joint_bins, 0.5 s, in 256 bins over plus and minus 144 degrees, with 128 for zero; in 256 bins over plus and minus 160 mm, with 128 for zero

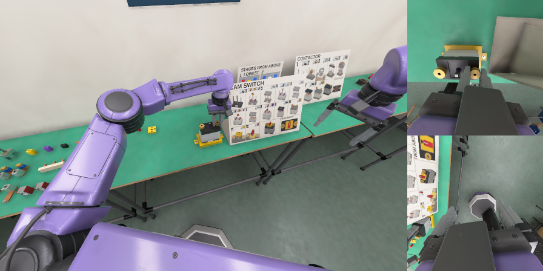R joints 148 60 46 97 76 118 -153, 480 -360 258, 0 0 -100, -64 -76 0, 94. L joints 105 7 70 60 -37 -100 95, 595 23 122, 1 0 -100, 27 -96 0, 23. Torso joints 726. Base. Camera 125 12 586, 63 10 -77, 16 -99 0

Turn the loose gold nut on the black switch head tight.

128 128 128 128 128 128 128 255 122 129 138 128 121 121 78 1 128 128 128 128
